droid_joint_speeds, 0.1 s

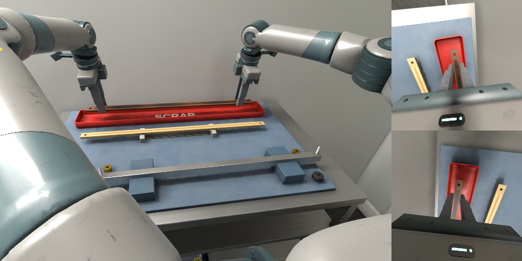R joints 101 6 -101 52 97 -81 -49, 809 -26 70, 19 2 -98, -98 -8 -20, 21. L joints -62 139 43 62 120 -66 -76, 770 483 70, 20 0 -98, 98 7 20, 21. Torso joints 568. Base. Camera 35 223 479, 81 -9 -58, -8 -100 3

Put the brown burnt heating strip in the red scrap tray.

[-0.02, -0.01, 0.00, -0.02, -0.01, 0.02, 0.00, 1.00, -0.02, -0.01, 0.00, 0.02, -0.01, 0.03, 0.00, 1.00, 0.000, 0.000, 0.000, 0.00]
